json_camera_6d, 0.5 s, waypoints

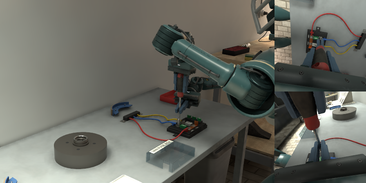R 179 80 1539, -47 54 -70, -88 -17 45, 7. L 183 -12 1512, -1 95 31, -74 -22 63, 33. Base. Camera 652, 2 -95 -31
{"right": {"position": [0.179, 0.080, 1.539], "rotation": [-0.125, -0.828, -0.546, -0.876, -0.166, 0.453], "gripper": 0.007}, "left": {"position": [0.183, -0.012, 1.512], "rotation": [-0.671, 0.220, -0.708, -0.741, -0.218, 0.635], "gripper": 0.033}, "base": [0.000, 0.000, 0.000]}

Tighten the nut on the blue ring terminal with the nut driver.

{"right": {"position": [0.180, 0.080, 1.538], "rotation": [-0.124, -0.828, -0.547, -0.877, -0.166, 0.451], "gripper": 0.007}, "left": {"position": [0.183, -0.013, 1.513], "rotation": [-0.981, -0.073, 0.182, 0.195, -0.296, 0.935], "gripper": 0.000}, "base": [0.000, 0.000, 0.000]}
